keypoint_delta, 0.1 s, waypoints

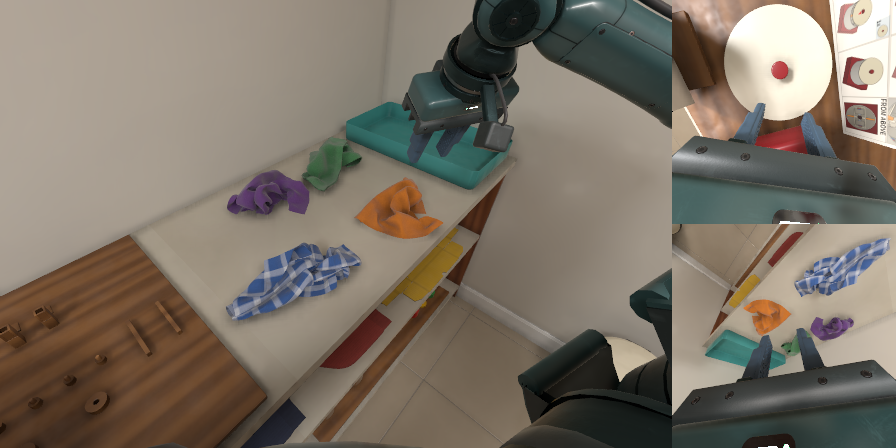R 132 219 408, -8 90 43, -96 5 -28, 36. L -775 431 -151, -18 98 -5, -33 -2 94, 52. Base. Camera 1431, 0 66 75, 100 0 0

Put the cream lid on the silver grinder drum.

R500500500500500500500500500 L477582476475495496474493486 B500500500
